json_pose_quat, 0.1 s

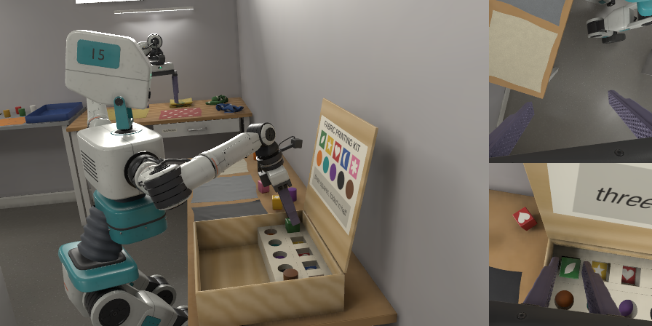R 340 -516 105, 28 -13 -95, -44 -90 0, 40. L 363 380 308, -1 0 -100, -100 0 1, 128. Base. Camera -351 -1337 642, 52 79 -33, 82 -56 -5
{"right": {"position": [0.340, -0.516, 0.105], "rotation": [0.034, 0.962, -0.224, 0.154], "gripper": 0.040}, "left": {"position": [0.363, 0.380, 0.308], "rotation": [0.004, 0.708, -0.706, -0.001], "gripper": 0.128}, "base": [0.000, 0.000, 0.000]}

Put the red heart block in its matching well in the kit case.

{"right": {"position": [0.341, -0.515, 0.124], "rotation": [0.033, 0.962, -0.224, 0.154]}}
